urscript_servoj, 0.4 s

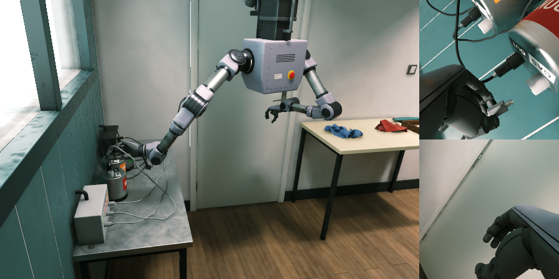R joints -46 11 134 6 -32 0, 290 -284 201, 32 1 -95, 94 14 32, 34, tips 15 22 124, 23 72 125, 5 71 125, -11 40 66, -27 37 60. L joints -48 55 56 -69 -56 83, 113 850 232, -20 98 -2, -98 -20 1, 10, tips 14 -35 124, 22 -62 126, 5 -58 125, -12 -42 56, -28 -39 51. Torso joints 610. Base. Camera -1246 1112 878, 79 -47 -38, -50 -87 3
servoj([-0.8017, 0.1948, 2.3333, 0.0989, -0.5536, -0.0046]) # right
rq_move(164) # right
set_thumb([0.015, 0.022, 0.124]) # right
set_index([0.023, 0.072, 0.125]) # right
set_middle([0.005, 0.071, 0.125]) # right
set_ring([-0.011, 0.040, 0.066]) # right
set_little([-0.027, 0.037, 0.060]) # right
servoj([-0.8341, 0.9609, 0.9844, -1.1977, -0.9709, 1.4533]) # left
rq_move(227) # left
set_thumb([0.014, -0.035, 0.124]) # left
set_index([0.022, -0.062, 0.126]) # left
set_middle([0.005, -0.058, 0.125]) # left
set_ring([-0.012, -0.042, 0.056]) # left
set_little([-0.028, -0.039, 0.051]) # left
set_torso([0.610])
set_base([0.000, 0.000, 0.0000])

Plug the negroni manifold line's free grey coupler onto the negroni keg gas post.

servoj([-0.8021, 0.1954, 2.3334, 0.0984, -0.5534, -0.0036]) # right
set_index([0.022, 0.072, 0.125]) # right
set_middle([0.005, 0.072, 0.125]) # right
servoj([-0.8254, 0.9539, 0.9722, -1.2102, -0.9472, 1.4995]) # left
rq_move(255) # left
set_thumb([0.019, -0.064, 0.111]) # left
set_index([0.021, -0.044, 0.120]) # left
set_middle([0.005, -0.045, 0.118]) # left
set_little([-0.027, -0.039, 0.051]) # left
set_base([0.000, 0.000, -0.0005])
